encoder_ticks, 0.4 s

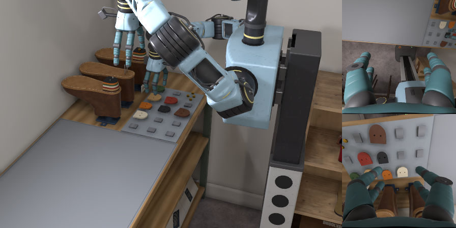R joints 56 59 -61 113 -107 95 148, 437 -248 157, 2 0 -100, 16 99 0, 67, tips 19 -42 131, 19 42 131, -19 42 131, -19 -42 131. L joints 149 33 -116 94 -42 99 -37, 403 139 484, 0 0 -100, 0 -100 0, 112, tips 19 66 131, 19 -66 131, -19 -66 131, -19 66 131. Torso joints 713. Base. Camera -43 1357 1088, 21 -82 -54, -97 -26 2
2685,2721,1355,3338,835,3130,3733,67,19,-42,131,19,42,131,-19,42,131,-19,-42,131,3747,2424,727,3113,1568,3171,1623,112,19,66,131,19,-66,131,-19,-66,131,-19,66,131,713,0,0,2048

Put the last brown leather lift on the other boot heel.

2522,2929,1318,3490,782,2940,3771,68,19,-42,131,19,43,131,-19,42,131,-19,-41,131,3747,2423,727,3112,1567,3171,1623,112,19,66,131,19,-66,131,-19,-66,131,-19,66,131,713,0,0,2048
